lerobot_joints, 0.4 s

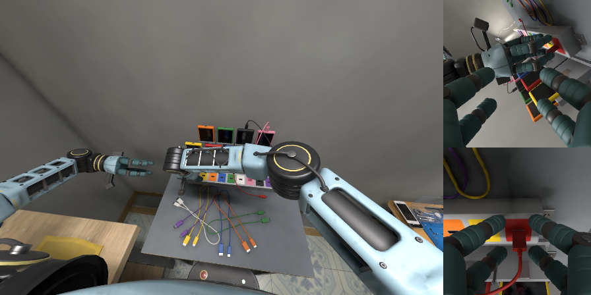R joints 82 -22 -110 61 70 -70 0, 450 178 63, 35 1 -94, -1 100 0, 21, tips 19 -18 131, 19 19 132, -19 20 132, -19 -19 131. L joints 12 76 -36 78 160 -83 -151, 406 333 150, 11 -97 -21, 58 23 -78, 43, tips 19 30 131, 19 -29 131, -19 -30 131, -19 30 131. Torso joints 742. Base. Camera 131 13 620, 66 8 -75, 13 -99 0
{"right_j1.pos": 81.9, "right_j2.pos": -21.8, "right_j3.pos": -110.0, "right_j4.pos": 60.9, "right_j5.pos": 69.5, "right_j6.pos": -70.2, "right_j7.pos": 0.5, "right_grip.pos": 19, "right_thumb_x.pos": 18.6, "right_thumb_y.pos": -18.5, "right_thumb_z.pos": 131.1, "right_index_x.pos": 18.6, "right_index_y.pos": 18.9, "right_index_z.pos": 131.5, "right_middle_x.pos": -18.6, "right_middle_y.pos": 19.8, "right_middle_z.pos": 131.6, "right_ring_x.pos": -18.6, "right_ring_y.pos": -18.7, "right_ring_z.pos": 131.3, "left_j1.pos": 11.9, "left_j2.pos": 75.7, "left_j3.pos": -35.8, "left_j4.pos": 77.8, "left_j5.pos": 160.2, "left_j6.pos": -82.6, "left_j7.pos": -151.4, "left_grip.pos": 38, "left_thumb_x.pos": 18.5, "left_thumb_y.pos": 29.7, "left_thumb_z.pos": 131.1, "left_index_x.pos": 18.6, "left_index_y.pos": -29.4, "left_index_z.pos": 130.9, "left_middle_x.pos": -18.6, "left_middle_y.pos": -29.8, "left_middle_z.pos": 131.3, "left_ring_x.pos": -18.6, "left_ring_y.pos": 29.6, "left_ring_z.pos": 131.4, "t1.pos": 742.0, "forward.pos": 0.0, "left.pos": 0.0, "turn_left.pos": 0.0}

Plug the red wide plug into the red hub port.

{"right_j1.pos": 81.8, "right_j2.pos": -21.9, "right_j3.pos": -110.0, "right_j4.pos": 60.9, "right_j5.pos": 69.5, "right_j6.pos": -70.1, "right_j7.pos": 0.4, "right_grip.pos": 13, "right_thumb_x.pos": 18.6, "right_thumb_y.pos": -15.5, "right_thumb_z.pos": 131.1, "right_index_x.pos": 18.6, "right_index_y.pos": 15.4, "right_index_z.pos": 131.5, "right_middle_x.pos": -18.6, "right_middle_y.pos": -11.1, "right_middle_z.pos": 118.0, "right_ring_x.pos": -18.6, "right_ring_y.pos": 9.5, "right_ring_z.pos": 120.0, "left_j1.pos": 12.0, "left_j2.pos": 75.7, "left_j3.pos": -35.8, "left_j4.pos": 77.7, "left_j5.pos": 160.1, "left_j6.pos": -82.6, "left_j7.pos": -151.4, "left_grip.pos": 39, "left_thumb_x.pos": 18.5, "left_thumb_y.pos": 29.9, "left_thumb_z.pos": 131.1, "left_index_x.pos": 18.6, "left_index_y.pos": -29.7, "left_index_z.pos": 131.0, "left_middle_x.pos": -18.6, "left_middle_y.pos": -30.4, "left_middle_z.pos": 130.6, "left_ring_x.pos": -18.6, "left_ring_y.pos": 30.4, "left_ring_z.pos": 131.9, "t1.pos": 741.9, "forward.pos": 0.0, "left.pos": 0.0, "turn_left.pos": 0.0}
